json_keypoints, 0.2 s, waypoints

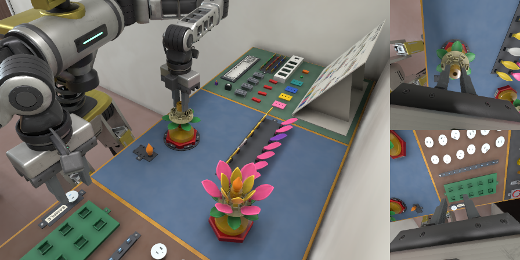R 300 -330 237, 0 0 -100, -21 -98 0, 38. L 309 88 137, 0 0 -100, 95 -32 0, 24. Base. Camera 607 -522 633, -28 69 -66, 92 39 1
{"right": {"points": [300.0, -329.8, 357.1, 306.1, -301.2, 237.1, 293.7, -358.3, 237.1]}, "left": {"points": [309.1, 88.1, 256.5, 329.9, 81.2, 136.5, 288.5, 95.4, 136.5]}, "base": [0.0, 0.0, 0.000]}

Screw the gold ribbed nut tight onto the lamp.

{"right": {"points": [300.1, -329.9, 356.8, 306.1, -301.2, 236.8, 293.7, -358.4, 236.8]}, "left": {"points": [309.5, 88.3, 256.7, 320.9, 75.5, 136.7, 297.3, 101.1, 136.8]}}
